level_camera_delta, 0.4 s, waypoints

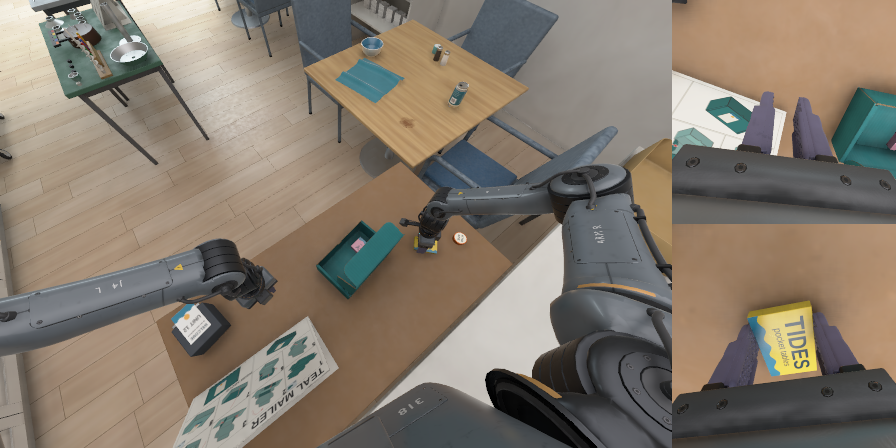R 342 850 304, 13 99 -3, 21 0 98, 57. L -203 677 91, 0 100 0, 67 0 74, 23. Base. Camera 868, 0 91 42, 100 0 0

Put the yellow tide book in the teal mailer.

R457454533501508500494 L500500500 B500500500
